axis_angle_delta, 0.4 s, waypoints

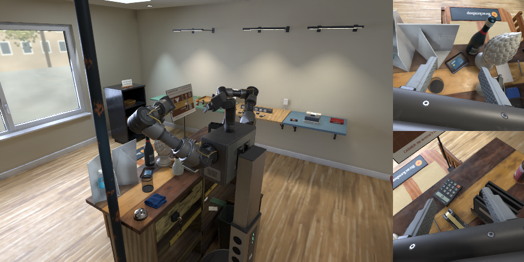R 552 -478 389, 69 -30 -66, -39 -92 1, 76. L 504 233 461, 70 -14 -70, -19 -98 1, 70. Base. Camera -594 1109 1001, 58 -72 -38, -78 -63 0

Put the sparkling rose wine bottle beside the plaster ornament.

right position: 1.6 -15.3 -4.3; rotation: -0.07 -0.07 -1.00 21.6
left position: 0.0 0.0 0.0
base: 0.0 0.0 0.0
